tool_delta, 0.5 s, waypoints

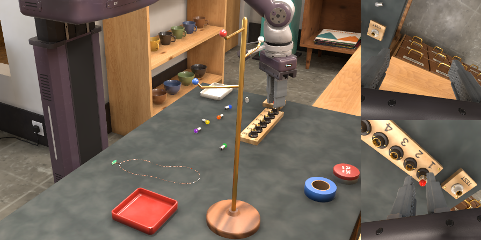R 241 475 1047, 5 100 -2, -36 3 93, 20. L 272 324 1263, 0 100 -1, 26 1 97, 94. Camera 526, 0 45 89, 100 1 0

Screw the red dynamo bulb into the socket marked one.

R500503500500500499494 L500500500
